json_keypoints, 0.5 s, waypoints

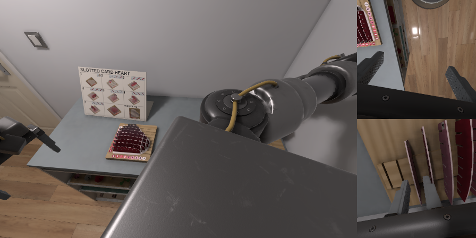R -162 -731 70, 0 0 -100, 34 -94 0, 24. L 454 -56 393, 0 0 -100, 0 100 0, 110. Base. Head -66 49. Camera 83 -72 731, 27 -60 -75, -91 -41 0
{"right": {"points": [-161.3, -731.4, 190.5, -169.0, -710.4, 70.5, -154.2, -751.8, 70.4]}, "left": {"points": [454.2, -56.6, 513.3, 454.0, 8.6, 393.4, 454.0, -121.4, 393.2]}, "base": [0.0, 0.0, 0.000], "head": [-1.144, 0.855]}

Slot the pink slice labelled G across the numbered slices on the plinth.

{"right": {"points": [-161.7, -730.4, 190.1, -165.7, -720.8, 70.2, -158.9, -739.6, 70.1]}, "left": {"points": [453.9, -56.1, 513.7, 453.8, 9.0, 393.8, 453.8, -121.0, 393.7]}, "base": [0.0, -0.1, 0.000]}
